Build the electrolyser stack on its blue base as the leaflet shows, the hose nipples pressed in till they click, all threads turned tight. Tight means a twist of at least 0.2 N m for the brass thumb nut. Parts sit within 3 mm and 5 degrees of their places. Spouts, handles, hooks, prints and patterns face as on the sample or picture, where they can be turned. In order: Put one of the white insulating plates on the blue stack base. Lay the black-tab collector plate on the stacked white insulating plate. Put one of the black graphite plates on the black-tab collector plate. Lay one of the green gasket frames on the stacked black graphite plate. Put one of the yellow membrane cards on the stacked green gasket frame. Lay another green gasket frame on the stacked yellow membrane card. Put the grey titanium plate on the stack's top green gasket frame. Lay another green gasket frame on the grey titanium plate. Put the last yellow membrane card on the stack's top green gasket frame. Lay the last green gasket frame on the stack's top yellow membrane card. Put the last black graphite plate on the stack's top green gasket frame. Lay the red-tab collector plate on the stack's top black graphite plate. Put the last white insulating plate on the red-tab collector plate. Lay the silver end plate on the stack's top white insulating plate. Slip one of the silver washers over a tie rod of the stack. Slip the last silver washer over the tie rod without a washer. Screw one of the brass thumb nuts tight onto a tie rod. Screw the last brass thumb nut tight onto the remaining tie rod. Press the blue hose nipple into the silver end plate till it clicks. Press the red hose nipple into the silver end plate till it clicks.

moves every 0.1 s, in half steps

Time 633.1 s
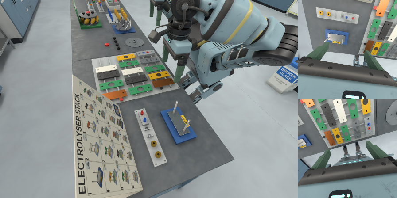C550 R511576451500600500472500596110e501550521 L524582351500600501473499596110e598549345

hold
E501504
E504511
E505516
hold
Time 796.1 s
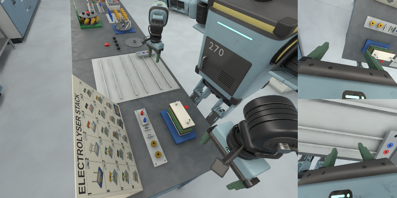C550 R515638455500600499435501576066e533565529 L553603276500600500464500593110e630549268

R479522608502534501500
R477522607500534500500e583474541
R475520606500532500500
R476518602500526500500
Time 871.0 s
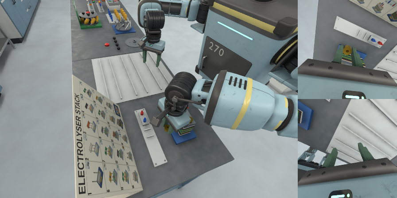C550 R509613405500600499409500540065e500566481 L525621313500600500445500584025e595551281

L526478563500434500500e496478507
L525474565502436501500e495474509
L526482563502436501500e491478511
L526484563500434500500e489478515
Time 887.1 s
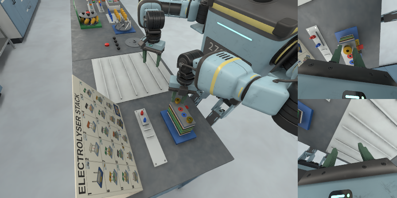C550 R509613405500600499409500540065e500567481 L540625350500600500600500495034e585552289

L500500500500392500500e502494501
L500500500500392500500
L500500500500392500500
L502502501500390500500e500494500
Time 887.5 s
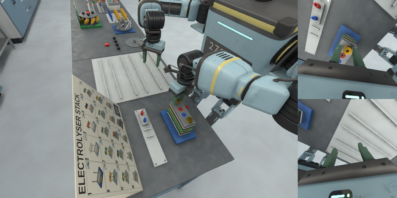C550 R509613405500600499409500540065e500566481 L540625350501600500573499568034e585552289

L500498500502390501500
L499498502502392501500
L500500500500392500500e499492502
L500500500500390500500
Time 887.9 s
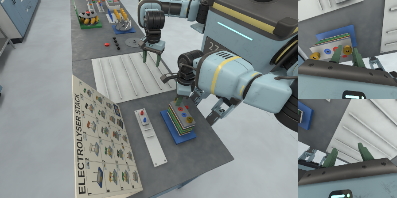C550 R509613405500600499409500540065e500567481 L540625350500600501502499600034e585550290

L500500500500390500500
L500500500500392500500e499490502
L500500500500392500500
L500500500500392500500
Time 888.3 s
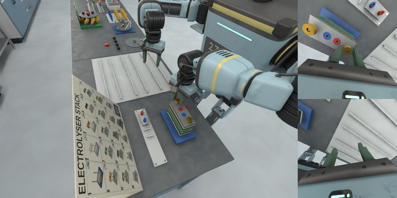C550 R509613405500600499409500540065e499567481 L540625350500600500429500571034e584549290

L500500500502390501500e501490503
L500500500502392501500
L500500500500402500500
L500500500500416500500
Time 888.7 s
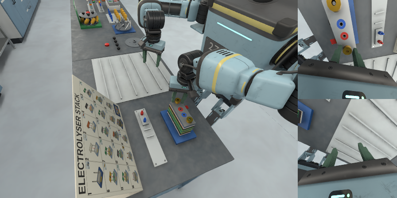C550 R509613405500600499409500540065e499567481 L540625350500600501400500504034e585547290

L500500500500450500500
L500500500500482500500
hold
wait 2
L499498502500500500485
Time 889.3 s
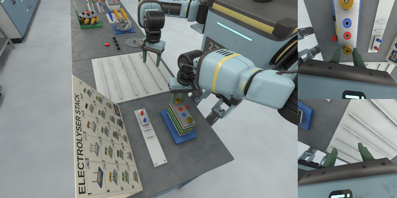C550 R509613405500600499409500540065e499567481 L540625350500600500401500489034e584547291

hold
hold
hold
L500500500500506500500
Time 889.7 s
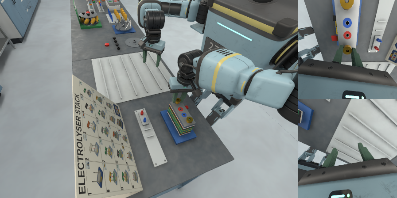C550 R509613405500600499409500540065e499567481 L540625350500600500401500489026e584547291

L500500500500534500500e502496501
L500500500500568500504
L498500499500592500500
L498500499500602500500e499506497
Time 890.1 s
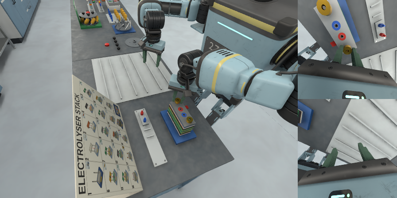C550 R510613405500600499409500540065e500566481 L540625350500600501409500540026e585548290

L498500499500606500500
L498500499500608500500
L498500499500610500500e501506498
L497500501500610500500
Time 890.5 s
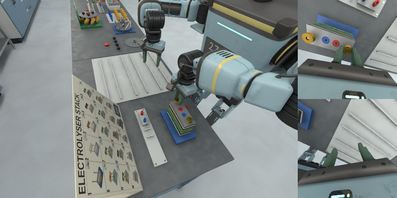C550 R510613405500600499409500540065e500567481 L540625350500600501465499594026e585549290

L497500501499610502500
L497500501499608502500e500504500
L497500501500608500500
L497500501500610500500
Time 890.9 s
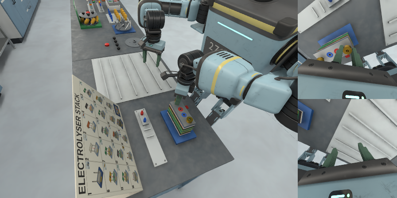C550 R510613405500600499409500540065e500566481 L540625350500600501543499590026e585550290

L497500501500610500500e498504499
L497500501500610500500
L499500502499610502500
L499500502499608502500e500502500
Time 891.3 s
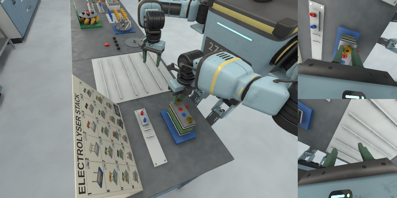C550 R509613405500600499409500540065e499567481 L540625350500600500595500531026e585552289

L499500502500608500500
L499500502500610500500
L499500502500610500500e500502500
L499500502500610500500
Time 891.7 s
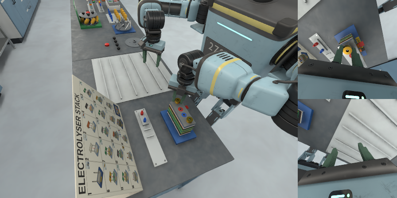C550 R509613405500600499409500540065e500567481 L540625350500600500588500453026e585553289

L499500502500608500500
L499500502500608500500e500502500
L499500502498610499500
L499500502498610499500
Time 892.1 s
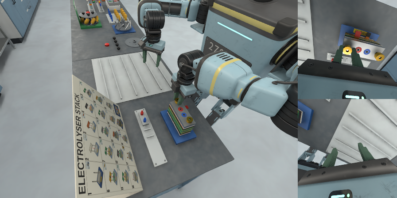C550 R509613405500600499409500540065e500567481 L540625350500600500528500404026e585553289

L500500500500608500500e500504500
L500500500500608500500
L500500500500600500500
L500500500500584500510e500500500
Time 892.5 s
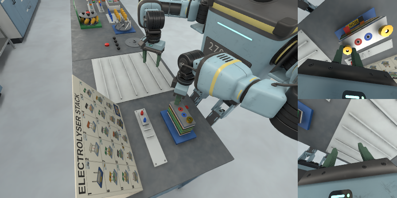C550 R509613405500600499409500540065e500567481 L540625350500600500455500411026e585555289

L500500500500550500508
hold
L500500500500502500500
L500500500500494500500
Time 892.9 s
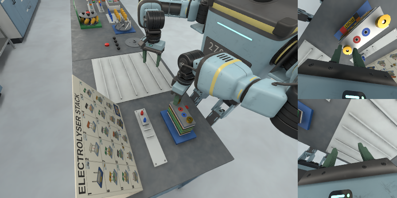C550 R509613405500600499409500540065e500567481 L540625350500600500442500418034e585554289

L500500500500466500500
L500500500500432500500
L500500500500408500500
L500502500500398500500e499494502
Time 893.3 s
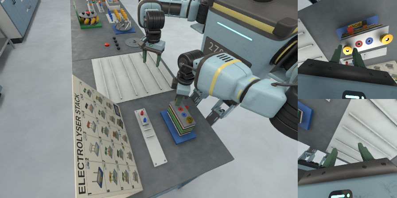C550 R509613405500600499409500540065e500567481 L540625350500600500491500400034e585555289

L500502500500392500500
L500500500500390500500
L500498500500392500500e499494502
L500498500500392500500
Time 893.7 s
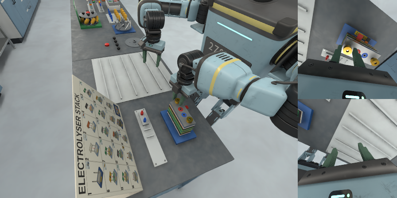C550 R509613405500600499409500540065e500567481 L540625350500600500565500424034e585553289

L500500500500390500500
L500502500502390501500e500494500
L500500500500392500500
L500498500500392500500
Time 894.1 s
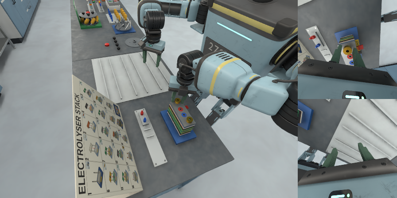C550 R509613405500600499409500540065e499567481 L540625350500600500600500494034e584552289

L500500500500392500500
L500500500500390500500e502494501
L500500500500390500500
L500500500500392500500e501490503
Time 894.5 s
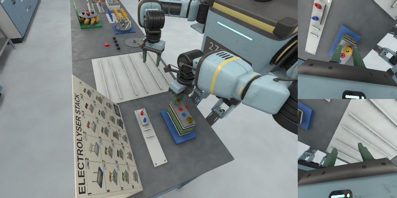C550 R509613405500600499409500540065e500566481 L540625350500600500573500568034e585551290

L502504501500392500500
L500498500502390501500
L500498500502390501500e500492500
L500500500500392500500
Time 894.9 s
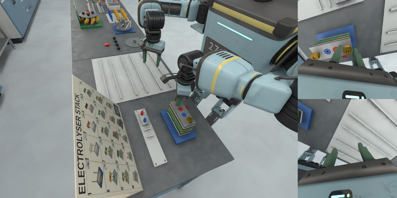C550 R510613405500600499409500540065e500567481 L540625350500600501502499600034e585550290

L500500500500392500500
L500500500500392500500e501492503
L500500500500390500500
L499500502500390500500
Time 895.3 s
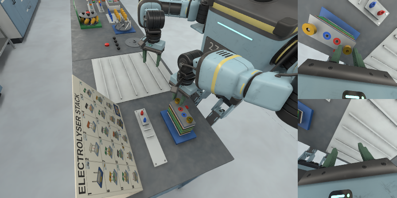C550 R509613405500600499409500540065e500566481 L540625350500600500429500571034e584549290

L500502500502392501500e499492502
L500500500502394501500
L500498500500402500500
L500498500500416500500
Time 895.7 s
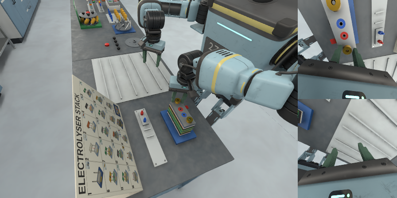C550 R509613405500600499409500540065e499567481 L540625350500600501400500504034e584547290

L500500500500448500500
hold
hold
hold
hold
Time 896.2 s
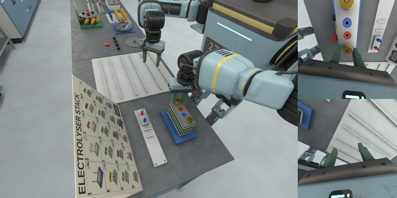C550 R509613405500600499409500540065e499567481 L540625350500600501401500489034e584547290

L500500500500500500485
hold
hold
hold
